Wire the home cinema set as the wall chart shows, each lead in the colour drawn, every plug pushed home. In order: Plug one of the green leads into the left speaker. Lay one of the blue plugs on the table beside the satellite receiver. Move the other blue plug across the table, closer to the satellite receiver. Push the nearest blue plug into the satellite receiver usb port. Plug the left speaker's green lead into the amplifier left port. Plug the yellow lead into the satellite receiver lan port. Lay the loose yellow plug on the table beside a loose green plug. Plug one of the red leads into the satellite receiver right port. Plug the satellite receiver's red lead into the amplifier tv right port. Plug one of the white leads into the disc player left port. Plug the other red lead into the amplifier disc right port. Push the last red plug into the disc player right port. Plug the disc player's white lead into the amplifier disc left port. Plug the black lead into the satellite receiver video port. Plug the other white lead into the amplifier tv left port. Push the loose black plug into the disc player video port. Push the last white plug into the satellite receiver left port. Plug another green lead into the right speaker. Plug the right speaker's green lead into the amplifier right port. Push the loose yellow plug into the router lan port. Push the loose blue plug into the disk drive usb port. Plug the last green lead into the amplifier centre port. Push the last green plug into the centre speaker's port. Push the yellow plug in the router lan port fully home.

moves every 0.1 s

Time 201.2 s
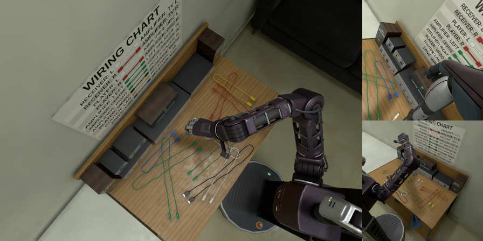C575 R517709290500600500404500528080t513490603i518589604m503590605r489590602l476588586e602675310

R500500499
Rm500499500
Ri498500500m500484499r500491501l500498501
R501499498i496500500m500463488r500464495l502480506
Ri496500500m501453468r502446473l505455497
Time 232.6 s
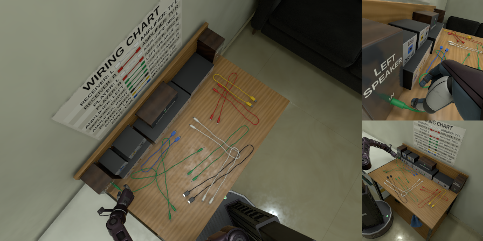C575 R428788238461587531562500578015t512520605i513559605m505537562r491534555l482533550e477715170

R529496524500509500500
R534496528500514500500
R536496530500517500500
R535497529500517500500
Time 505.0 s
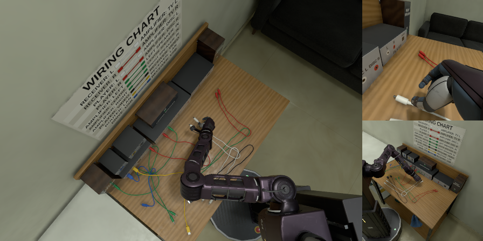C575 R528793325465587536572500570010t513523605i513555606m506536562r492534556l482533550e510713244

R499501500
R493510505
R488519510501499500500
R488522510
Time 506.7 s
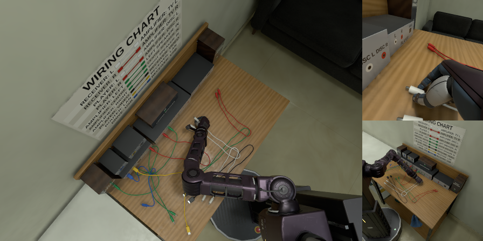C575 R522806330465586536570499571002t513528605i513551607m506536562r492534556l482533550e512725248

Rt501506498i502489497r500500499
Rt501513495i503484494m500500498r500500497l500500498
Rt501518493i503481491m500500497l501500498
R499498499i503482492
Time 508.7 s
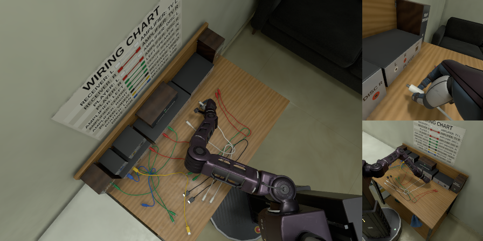C575 R530795352459587528557500582002t515529604i513550606m506537555r492535548l482535543e515716268

R508509542501491501500t499511497i502488496e520514541
R497508531t499513496i502486495r500501499
R489506519t500515495i502485494m500501499
R490503508500500500500t501516494i503484493
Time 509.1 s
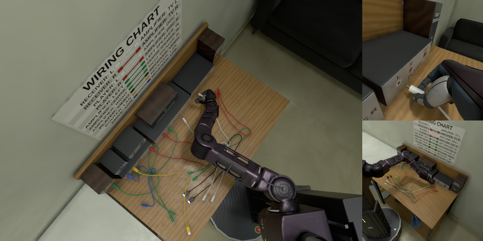C575 R528798364457587526551500586002t514529605i513549606m506538553r492536547l482535543e522720281

Rt501514495i503485495
R500499499t500510497i501491497
Rt500509497
hold
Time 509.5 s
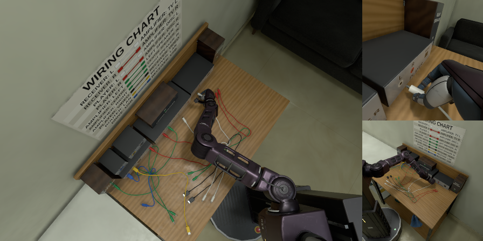C575 R528798364457587526551500586003t514528604i513549606m506538553r492536547l482535543e522720282

Rm500499501
Rr500500501
hold
hold
R498500500499502498500
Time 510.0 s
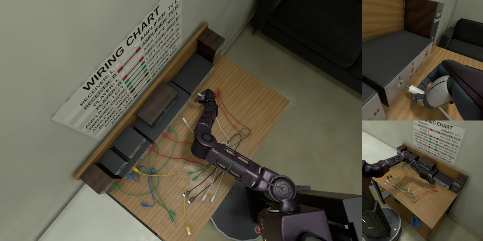C575 R528798364457587526551500586002t513528604i513549606m506537554r492536548l482535543e522720282

R496500502498503496500t501510497i502490497r500500499
R496500503497504496500m500500499
R496500503497504496500
R497500502
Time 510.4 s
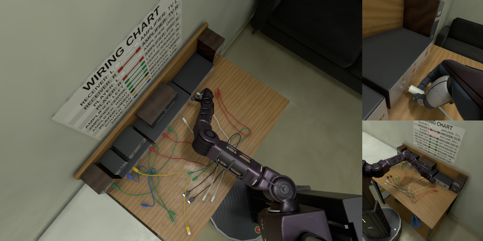C575 R526799365464590524556500583002t514528604i514549606m506537553r492536548l482535543e524716285

R497499502
R497499501500501500500
R496499501500503500500
R496499501500504500500
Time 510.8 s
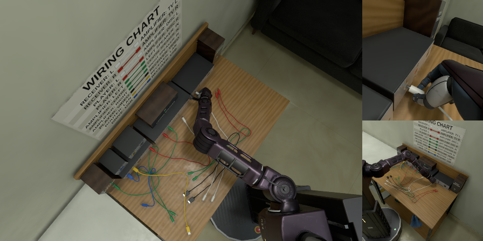C575 R525799366465590525558500581002t513528604i514549606m506537553r492536548l482535543e525715286

R496499501500503500500t501511496i501489496
R496499500500502500500t503513496i502487495
Rt504515495i503485494
Rt504517494i503483493
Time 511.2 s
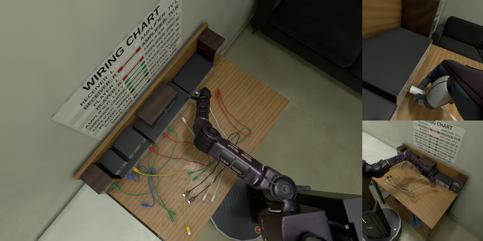C575 R524799367467591526561500579002t512529604i514549606m506537553r492536548l482535543e525715287

Rt505518493i503481492
Rt505520492i503479491
hold
R497500500500501500500t506526488i506474487
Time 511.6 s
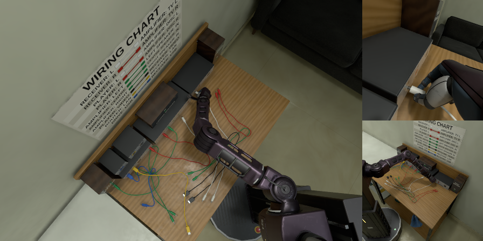C575 R524799367466591526561500579001t512529604i513549606m506537553r492536548l482535543e525715287

R495499500499505499500t507532484i507468482
R492499501499507498500t507532483i507468481m500501500
R491499502500506499500
R490500503500504500500i507467481
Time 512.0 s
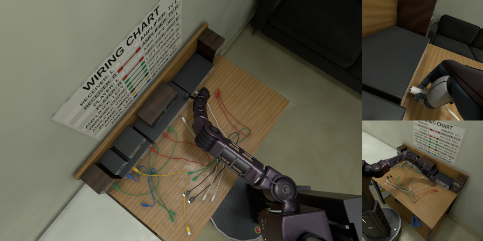C575 R523799367471592528568499573000t510531604i513549606m506538553r492536548l482535543e526714288

R489500503500503500500
R488500503
R487500502501500501500t512529484
R487501500
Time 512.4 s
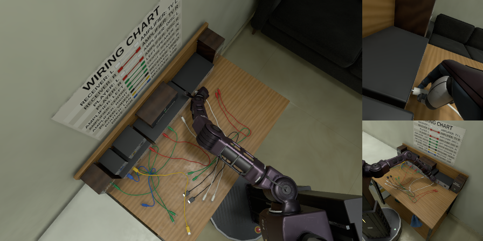C575 R522799368473592529571498570000t506533602i513550606m506538553r492536548l482535543e527715289

R486501500t510528485i507465479
hold
hold
R489500499
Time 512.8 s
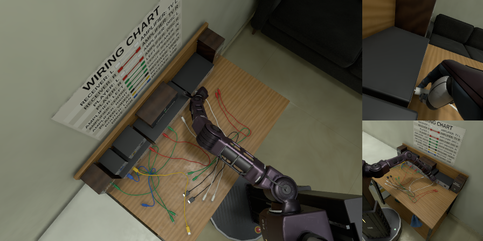C575 R521799368474592529572498570000t503535601i513551606m506538553r492536548l482535543e527715289

R489500499
hold
Rt511522490i506468484
R497501495t505509497i502485495
R507501491t500499500i500501500
R514502489503499504500t499497500i500502500
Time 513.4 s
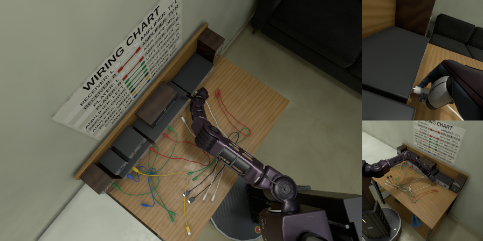C575 R522799367472591529570499571000t505533602i513553607m506538553r492536548l482535543e526714287

R520501489507501508500t498496499i500503499
R515499492506501507500t503492501i500504499m500499503r500500501l500500501
R507499496503500503500t507491502i500503498m500500504r500500503l501498503
Rt507494502i500501499m500499506r500499504l500498505
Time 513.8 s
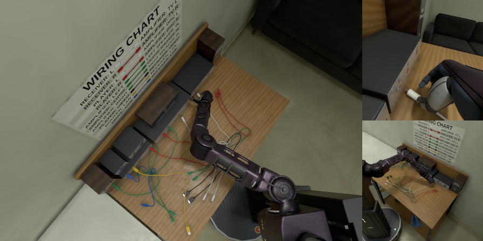C575 R527799364465587536571500570009t507526603i513557606m506537555r492536549l482534544e521719280

Rt505498502i500499500m499500505l500499503
Rm499499504r500498503
R500499499t502504501i500496500m500500503r500499504l500500503
R500499500t502505500i500494500
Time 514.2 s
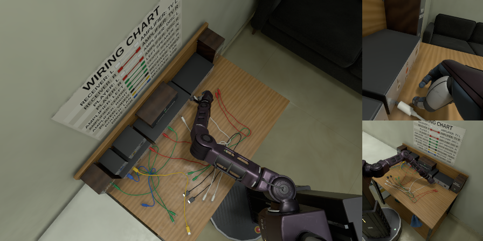C575 R527799364465587536571500570009t511524605i513556606m505537561r492534553l482533548e521719280

R500499500t501505500i500494500
Rt500505500i500494500r500500501
R499498500t500504500i501494500
R497498501t500504500i501494500
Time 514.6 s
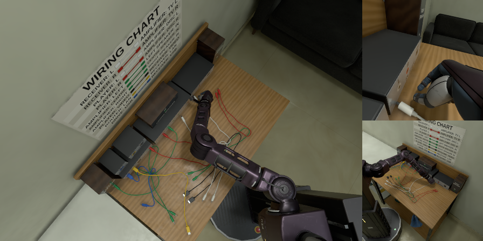C575 R527799365465587536571500570000t512530605i513548606m506537562r492534556l482533550e522719281

R495499501t500505500i501494500
R494499502t500505500i500495499
R493499502t500503500i500497499
R494499501t501507498i501492498r500500499l501500499
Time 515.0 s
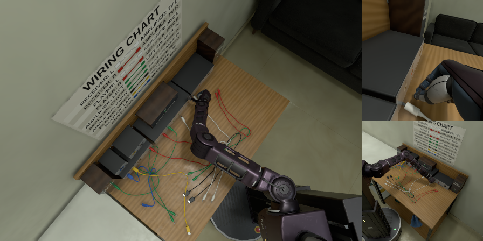C575 R524799366465587536571500570000t512533605i514543605m506537562r492534556l482533550e522718282

R494500501t501506498i501495498m500500498r500500498l501500498
R497500502i501496499
R499500502t501506498i501495498m500500497r500500498l500500498
R499500500i501494498r500500498
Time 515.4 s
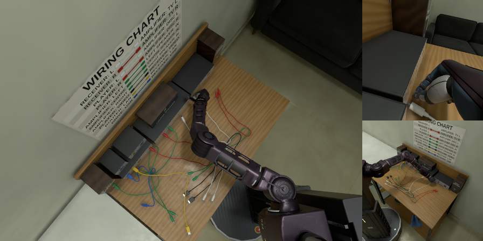C575 R522799367465587536571500570000t512535605i514543606m506537560r492534554l482533548e523719283

R499499499m500500498
Rt501505498r500501498l500501499
Ri501495498l500501499
hold
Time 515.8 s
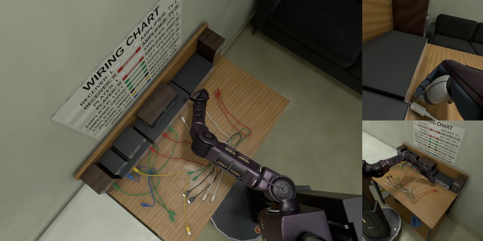C575 R522799367465587536571500570000t512534604i514543605m506537558r492535551l482534547e523719283

Rt501504498
R501499500500499500500t500503499i500497499
R503498501500498500500t500497500i499503501m500500501r500500501l500500501
R503497502500497500500t500489500i499512501m500499504r500498503
